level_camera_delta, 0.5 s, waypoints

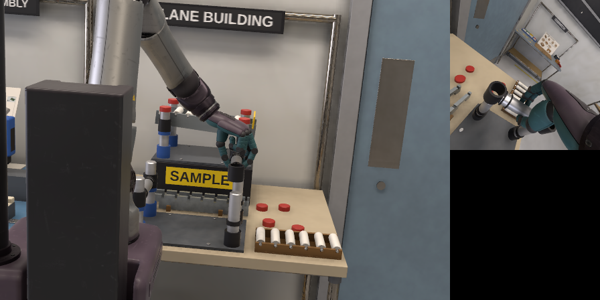R 54 357 1358, 14 99 0, 99 -14 -5, 23, tips 15 26 125, 24 64 126, 6 65 125, -10 42 56, -22 41 51. Camera 1408, 2 23 97, 100 -7 0

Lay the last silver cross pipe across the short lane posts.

R505518496500502500486t501513497i499493498m500494498r500500500l501499500
